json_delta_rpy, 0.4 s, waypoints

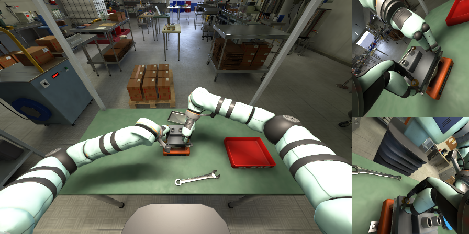R 419 -53 122, 0 -1 -100, -84 55 0, 10, tips 13 23 105, 13 54 105, 6 37 53. L 419 51 122, -1 1 -100, -93 37 1, 10, tips 14 -24 105, 13 -55 105, 6 -37 53. Base. Head 0 42. Camera 119 1 599, 69 0 -73, 0 -100 0

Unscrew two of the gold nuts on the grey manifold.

{"right": {"position": {"x": -1.9, "y": -0.4, "z": 0.5}, "rotation": {"roll": 0.4, "pitch": -0.3, "yaw": -48.9}, "grip": 0.12, "thumb": {"thumb_x": 1.0, "thumb_y": 0.0, "thumb_z": -1.0}, "index": {"index_x": -1.0, "index_y": 0.5, "index_z": 0.0}, "middle": {"middle_x": 0.0, "middle_y": -1.0, "middle_z": 3.0}}, "left": {"position": {"x": -0.4, "y": -0.8, "z": 2.1}, "rotation": {"roll": -0.9, "pitch": -0.5, "yaw": -47.9}, "grip": 0.14, "thumb": {"thumb_x": 0.0, "thumb_y": 2.2, "thumb_z": 0.0}, "index": {"index_x": 0.0, "index_y": -0.3, "index_z": -0.1}, "middle": {"middle_x": 0.0, "middle_y": 1.0, "middle_z": 3.0}}, "base": {"forward": 0.1, "left": 0.0, "turn_left": 0.0}}
